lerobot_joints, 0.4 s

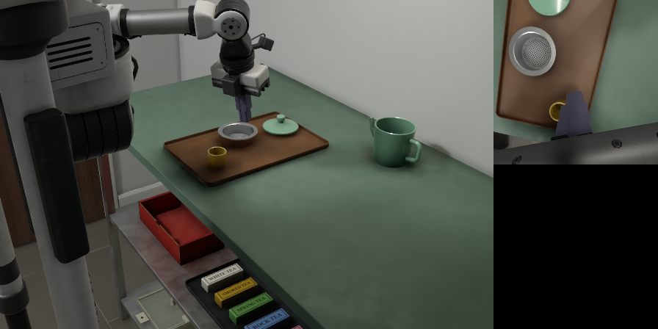R joints -81 93 83 126 94 88 -62, 654 135 126, 21 6 -98, 30 -95 1, 0. Torso joints 631. Base. Camera -69 -677 628, 58 65 -50, 75 -66 1
{"j1.pos": -81.4, "j2.pos": 93.2, "j3.pos": 82.8, "j4.pos": 125.9, "j5.pos": 94.2, "j6.pos": 87.8, "j7.pos": -62.4, "grip.pos": 0, "t1.pos": 630.6, "forward.pos": 0.0, "left.pos": 0.0, "turn_left.pos": 0.0}

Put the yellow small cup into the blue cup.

{"j1.pos": -87.3, "j2.pos": 90.7, "j3.pos": 87.8, "j4.pos": 124.6, "j5.pos": 88.9, "j6.pos": 90.7, "j7.pos": -62.0, "grip.pos": 0, "t1.pos": 630.6, "forward.pos": 0.0, "left.pos": 0.0, "turn_left.pos": 0.0}
